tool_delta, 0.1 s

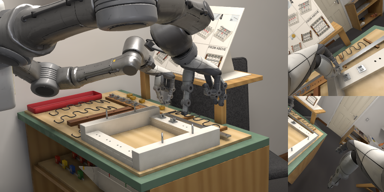R 130 357 1187, 0 100 0, 81 0 58, 104, tips 9 -10 133, 26 112 135, 7 113 135, -11 43 72. L 56 483 1695, 3 100 2, -80 4 -59, 3, tips 16 -36 134, 18 -62 135, 7 -49 68, -11 -47 60. Base. Camera 592, -1 26 96, 100 5 0

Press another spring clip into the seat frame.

R500500500t500500500r500500501 L552510501500500500497t501490497i502511496m500500500r500500500 B500500500
